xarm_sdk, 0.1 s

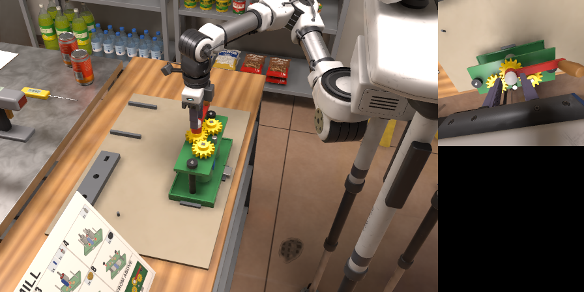R 605 -25 206, 0 1 -100, -1 -100 -1, 38. Base. Camera 372 836 938, 14 -72 -68, -98 -22 3
arm.set_servo_cartesian([605.4, -24.7, 205.8, -179.6, 0.0, -0.3])
arm.set_gripper_position(294)
base.move(0.0, 0.0, 0.0)

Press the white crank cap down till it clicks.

arm.set_servo_cartesian([605.4, -24.6, 200.8, -179.7, 0.0, -0.3])
